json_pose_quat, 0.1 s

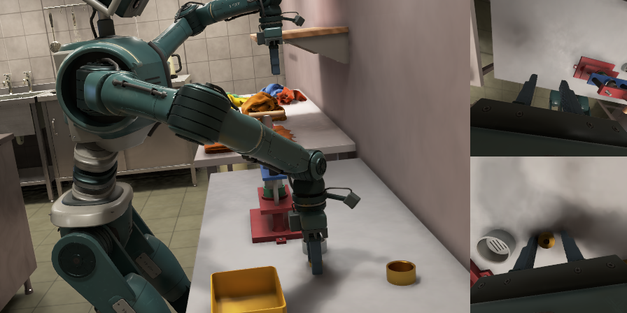R 440 -276 12, 0 -1 -100, 0 -100 1, 45. L 435 292 367, 0 0 -100, 0 -100 0, 42. Base. Camera 321 -1334 496, -2 97 -22, 99 -1 -11
{"right": {"position": [0.440, -0.276, 0.012], "rotation": [0.003, 1.000, -0.001, 0.000], "gripper": 0.045}, "left": {"position": [0.435, 0.292, 0.367], "rotation": [0.001, 1.000, 0.000, 0.000], "gripper": 0.042}, "base": [0.000, 0.000, 0.000]}

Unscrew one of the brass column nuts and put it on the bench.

{"right": {"position": [0.439, -0.273, 0.011], "gripper": 0.046}, "left": {"position": [0.435, 0.292, 0.366]}}
